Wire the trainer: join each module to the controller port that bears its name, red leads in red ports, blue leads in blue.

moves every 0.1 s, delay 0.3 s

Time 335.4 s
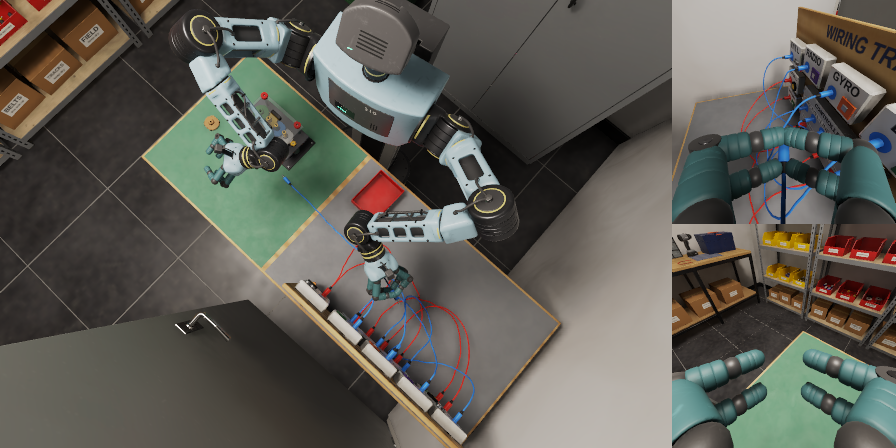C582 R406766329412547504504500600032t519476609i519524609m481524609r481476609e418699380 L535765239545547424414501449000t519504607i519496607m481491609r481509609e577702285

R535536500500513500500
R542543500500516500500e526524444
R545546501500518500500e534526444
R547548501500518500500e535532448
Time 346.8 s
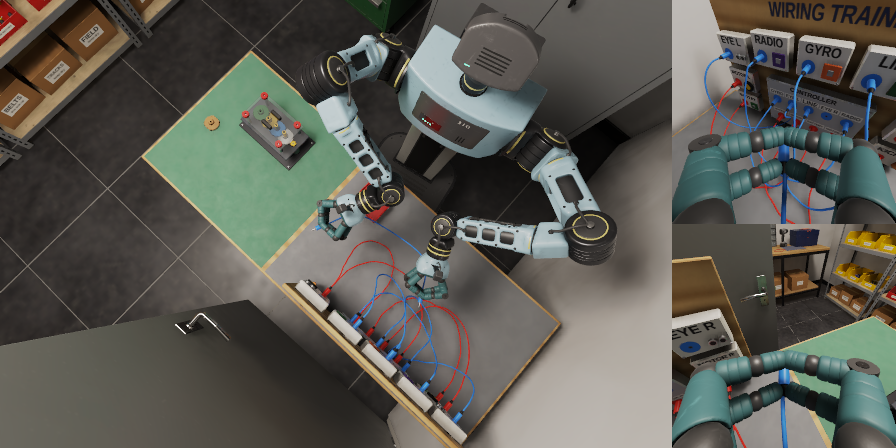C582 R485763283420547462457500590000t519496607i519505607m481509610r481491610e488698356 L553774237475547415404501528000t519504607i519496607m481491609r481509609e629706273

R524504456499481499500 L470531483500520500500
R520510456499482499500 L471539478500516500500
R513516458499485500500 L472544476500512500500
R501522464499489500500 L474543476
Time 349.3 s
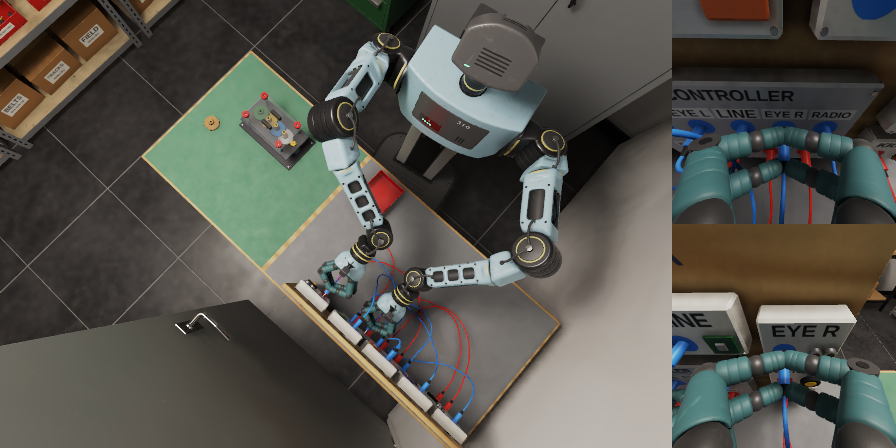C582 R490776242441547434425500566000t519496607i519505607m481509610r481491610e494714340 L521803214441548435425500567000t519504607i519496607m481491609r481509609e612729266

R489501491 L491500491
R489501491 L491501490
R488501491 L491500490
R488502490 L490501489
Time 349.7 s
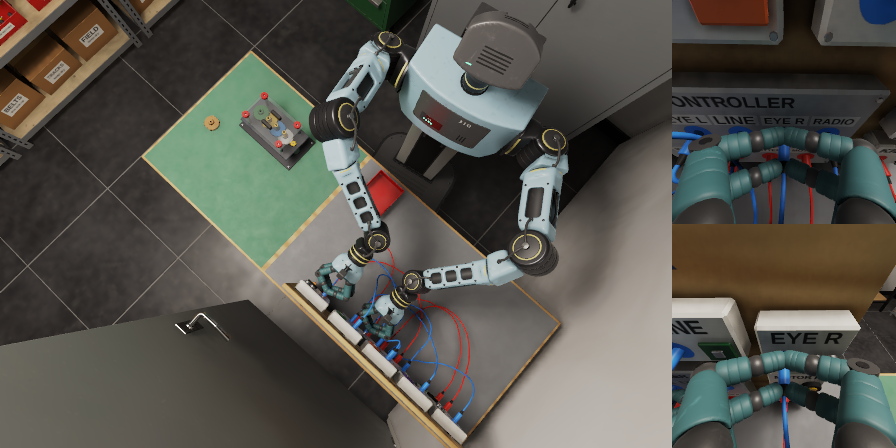C582 R489776240442547434425500566000t519496607i519505607m481509610r481491610e494715340 L520803212441548435426500567000t519504607i519496607m481491609r481509609e610730266

R488502490
hold
L493501492
hold
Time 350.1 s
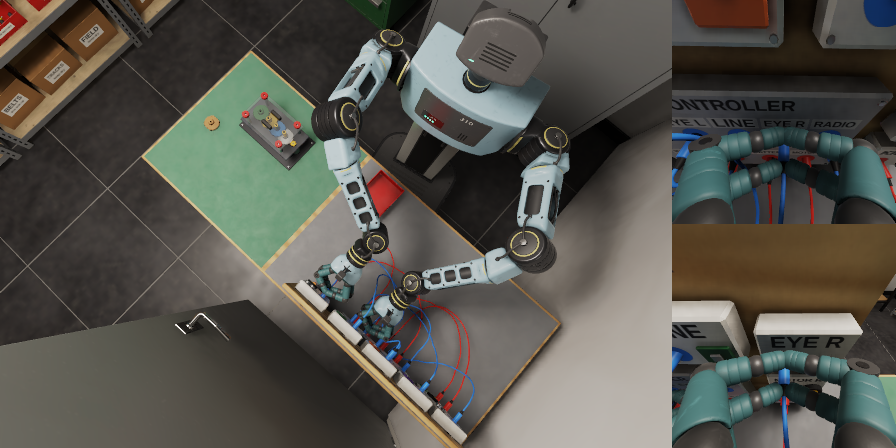C582 R488776239442547434425500566000t519496607i519505607m481509610r481491610e494717339 L519803212441549435426499567000t519504607i519496607m481491609r481509609e608731267

hold
hold
R491501495i500479474m500475469r500525469 L494501493i500521475
R493501496t500510490i500484482m500479478r500521478 L495501495t500490490i500516483m500520479r500480479
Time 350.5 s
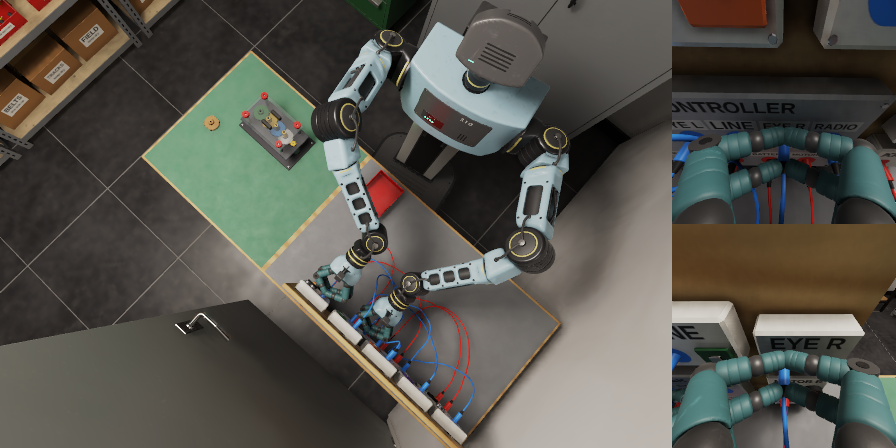C582 R488776239442547434425500566000t519496607i519505607m481509610r481491609e494717339 L519803211441549435426499567000t519504607i519496607m481491609r481509609e607731267

R495501498t500499498i500497495m500493492r500508492e504497499 L497501497t500501498i500503496m500507493r500493493
R497501501t500490502i500509501m500505499r500496499 L499500499t500509502i500491502m500496500r500505500
R500499505t500490503i500510502m500507500r500494500 L502498503t500510503i500490503m500494501r500507501
R505495510m500508501r500493501 L507494509i500490503m500493502r500507502
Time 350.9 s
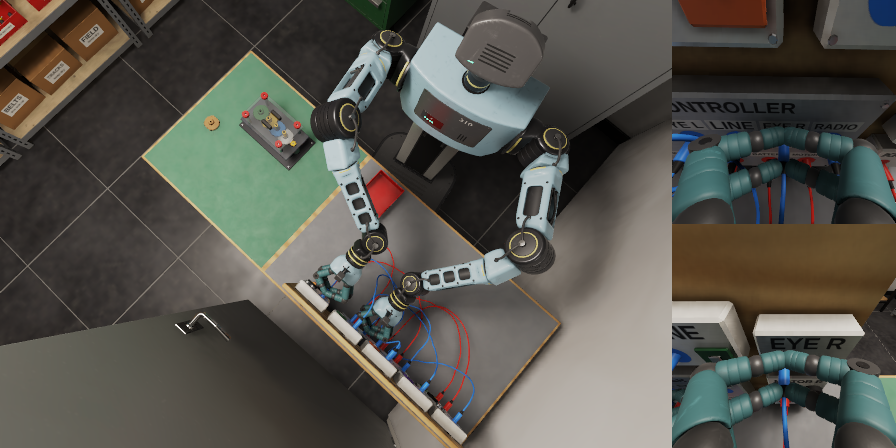C582 R488776239442547434425500566000t519496607i519505607m481509609r481491609e493717339 L519803211441548435426499567000t519505607i519495607m481491609r481509609e607731266

R513488518t500497501m500505501r500494502 L514488517i500495501m500494502r500506502
R521481525m500501501 L521482524t500501500m500498500r500502500
R527474531500501501500r500500501 L527474531500500500500r500499500
R528471536500502500500m500499500r500501500 L531469534m500501500r500499500
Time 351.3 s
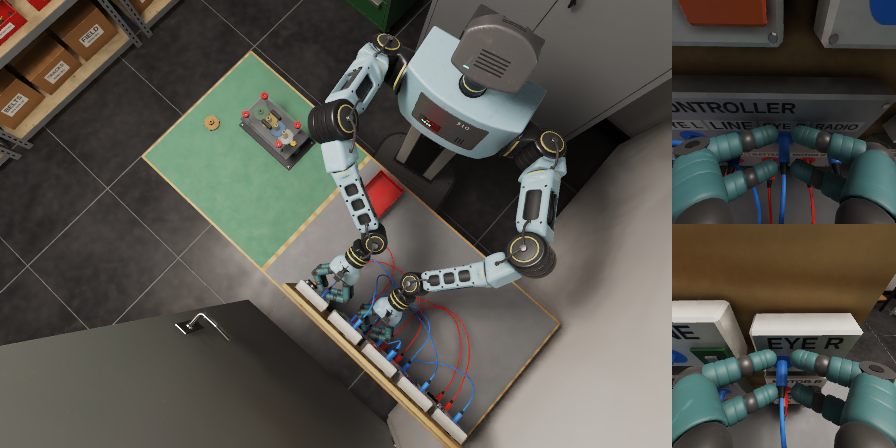C582 R488776240442547434425500566012t519486609i519514609m481515609r481485608e494715340 L519803212442548435426500567012t519515609i519486609m481486609r481515609e609730266

R521473542500505500500 L530467534500499500500r500499500
R509479547500510500500 L528468532500497500500
R491488552501515500500 L523469527499495500500
R478495555501520500500t500494500i500506500m500506500r500495500 L520472522499492500500t500506500i500494500m500494500r500506500
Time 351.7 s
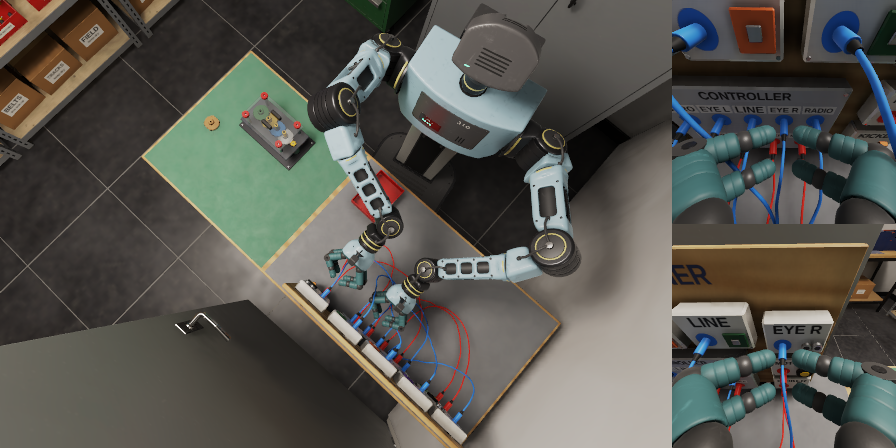C582 R497767251441546434426500567013t519485609i519515609m481515609r481484609e494707344 L529794222441548435425500567014t519515609i519485609m481485609r481515609e619722266

R470500555501522500500t500485505i500515505m500515505r500486505e492490515 L519475518499489500500t500515505i500485505m500485505r500515505
R470502551500522500500t500476516i500527520m500527520r500474520 L520478515499486500500t500524516i500473520m500473520r500527520
R473502545500519500500t500467521i500532521m500532521r500468521 L524482513499482500500t500533521i500468521m500468521r500532521
R477501540501517501500t500463515i500538515m500538515r500462515 L528485511499479499500t500536515i500462515m500462515r500538515
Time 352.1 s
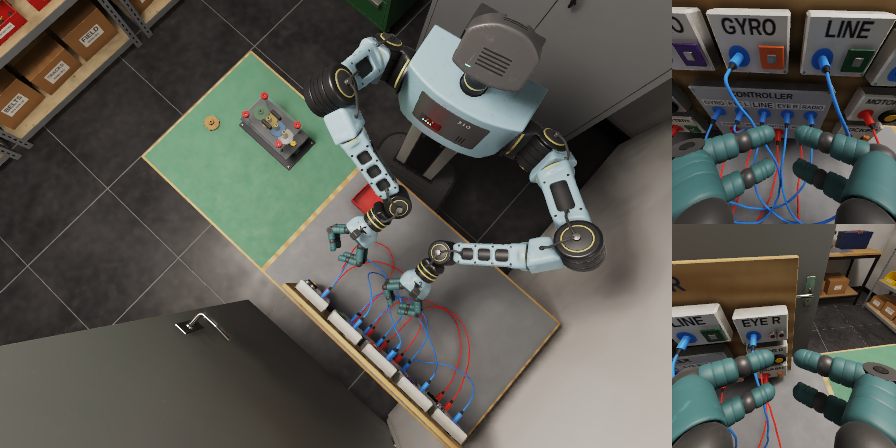C582 R494763268431546445438500578019t519482609i519518609m481518609r481482610e492700351 L537784231445547431421500562020t519518609i519482609m481482610r481518609e628713269

R479501537501515501500t500475506r500472505 L530487510500477499500t500525506m500473505
R480501535501514500500t500487500 L531487510500476499500t500513500e497499500
R480501535500514500500r500494499 L531488510500475500500e498506497
R481501534500514500500 L531489510500475500500t500501500e496505497
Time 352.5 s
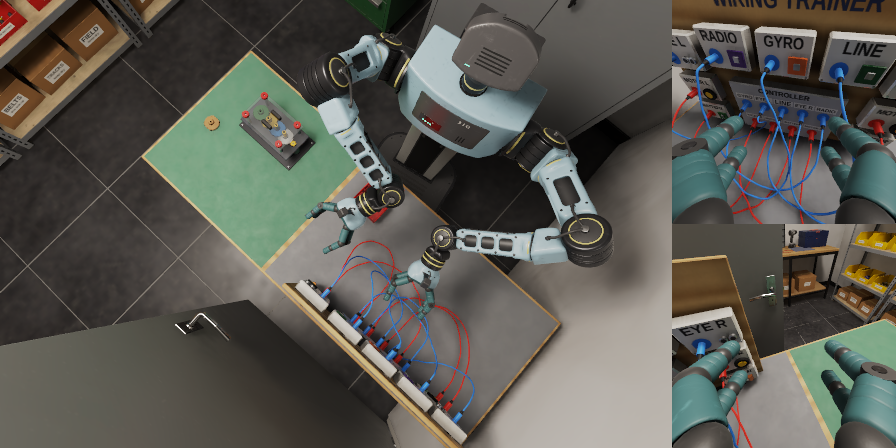C582 R485764283421546461456500590098t518441632i519556631m481556632r481444632e489698356 L545778234461547421410500544099t518559631i519444631m481444632r481556632e629708272

R482501534500514500500i500501500 L532489510500474500500e493501499
R482501533500514500500 L532488510500474499500
R481501534500514500500 L531488511500474499500
R481501534501513500500 L531488511500475499500
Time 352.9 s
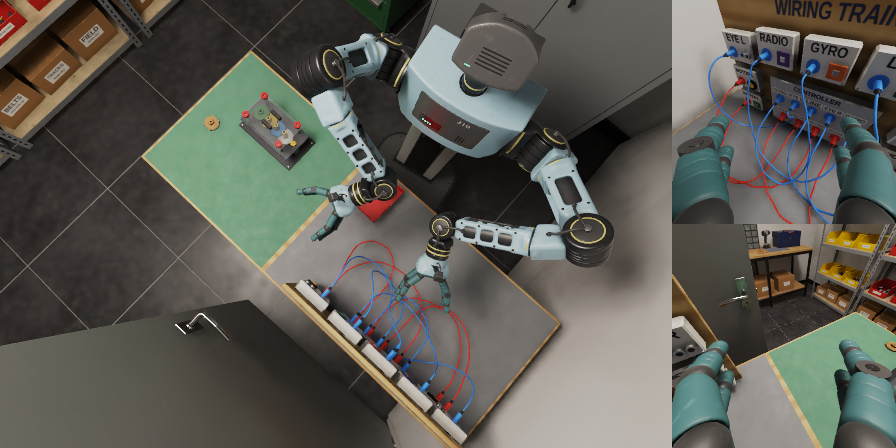C582 R478764295415546473470500595111t518434631i519566631m481566631r481434631e485697360 L556774237484547413402500518112t518566631i519434631m481434631r481566631e629708272

R482501534501513500500 L531488511499475500500e491494504
R482501534500513500500 L531488511499475500500e492492505
R483501532500513500500 L531488512500475500500e493493504
R484501531500513501500 L529488512500477499500
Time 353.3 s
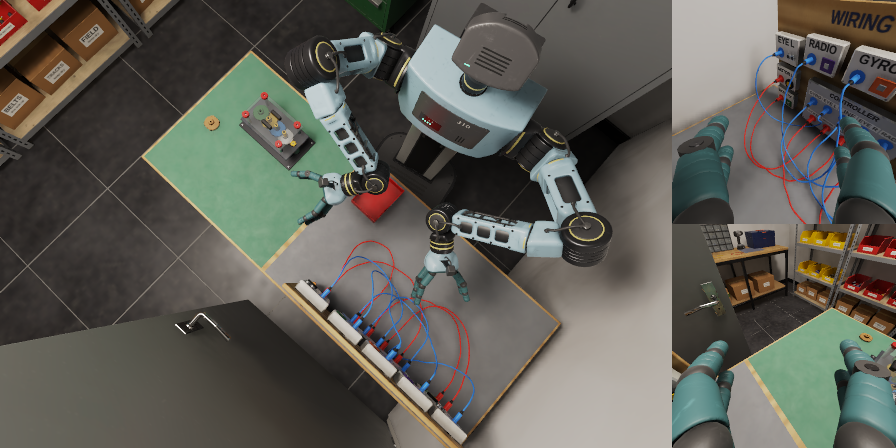C582 R471765306413547487485500599111t518434631i519566631m481566631r481434631e482697364 L567770240510547412401500489112t518566631i519434631m481434631r481566631e627707272

R488500525500510501500 L523491510500481499500
R492500518500507500500 L517493507500486499500
R496500510501504500500 L510496504
L505498502500496500500
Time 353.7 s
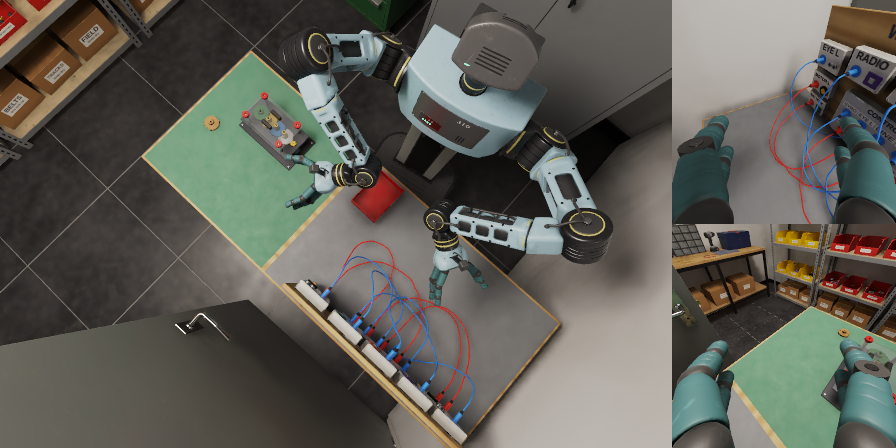C582 R465765317411546500500500600111t518434631i519566631m481566631r481434631e478697369 L578767244533547418407500462112t518566631i519434631m481434631r481566631e625705274

hold
hold
hold
hold
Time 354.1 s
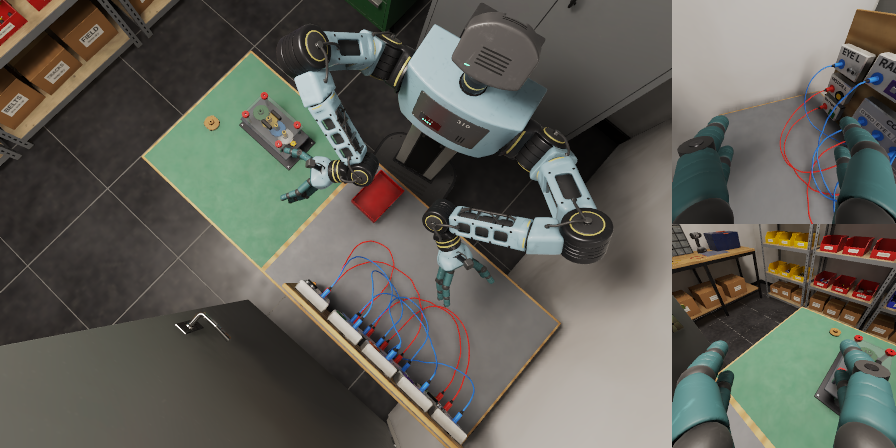C582 R463766320411546504505500600111t518434631i519566631m481566631r481434631e477697371 L581765245541547422411500454112t518566631i519434631m481434631r481566631e625704274

hold
hold
hold
hold
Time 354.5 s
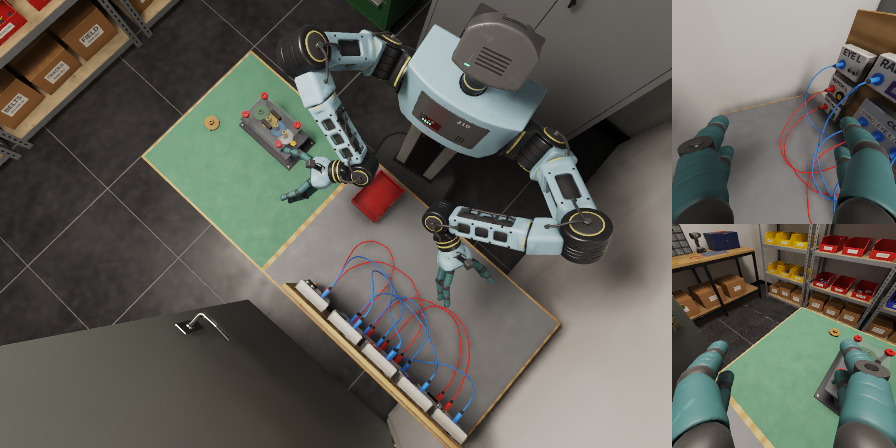C582 R463766320411546505505499600111t518434631i519566631m481566631r481434631e477697371 L581765245541547422412500453112t518566631i519434631m481434631r481566631e625705274

hold
hold
hold
hold
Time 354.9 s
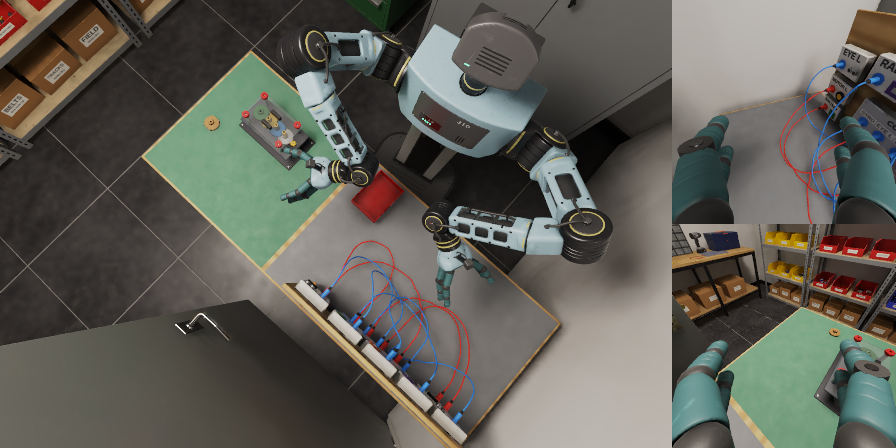C582 R463766320411546505505499600111t518434631i519566631m481566631r481434631e477697371 L581765245541547422412500453112t518566631i519434631m481434631r481566631e625705274

done
